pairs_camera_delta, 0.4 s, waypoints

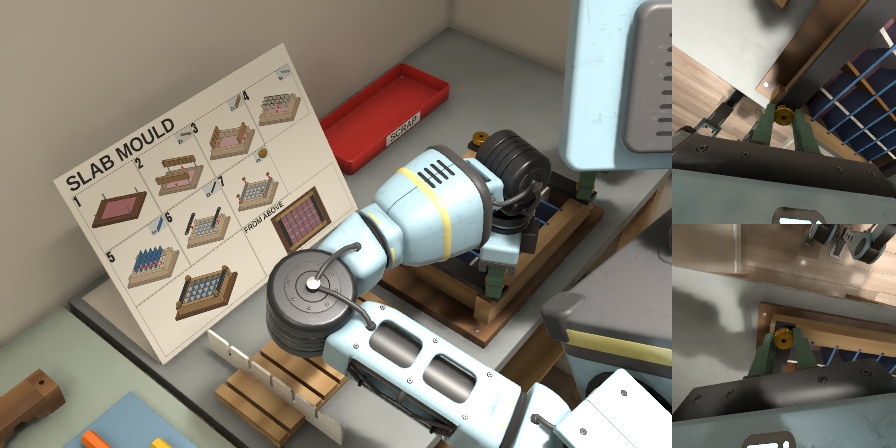R 387 -61 1304, 3 71 70, -30 67 -67, 26. L 221 78 1170, 3 71 70, 24 -69 68, 26. Base. Camera 971, -2 -71 -70

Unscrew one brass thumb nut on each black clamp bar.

R: position x=+0 y=+0 z=+0 rotation rx=-1.3 ry=-37.0 rz=-36.3 grip=-26 | L: position x=-1 y=+0 z=+0 rotation rx=-1.9 ry=-37.0 rz=-36.3 grip=-26 | base forward=+0 left=+0 turn_left=+0.0
